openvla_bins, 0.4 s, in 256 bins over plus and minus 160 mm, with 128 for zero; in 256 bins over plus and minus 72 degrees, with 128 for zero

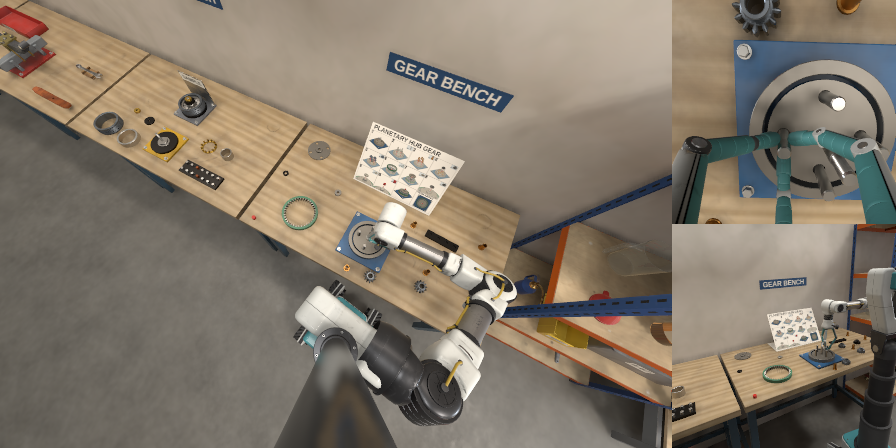R 189 79 1103, 0 36 93, -54 -78 30, 11, tips 0 -11 199, 10 6 199, -12 6 199. Base. Camera 1124, 0 -36 -93

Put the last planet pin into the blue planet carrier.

151 104 103 128 129 128 24 128 123 128 133 130 128 124 131 128 128 128 128
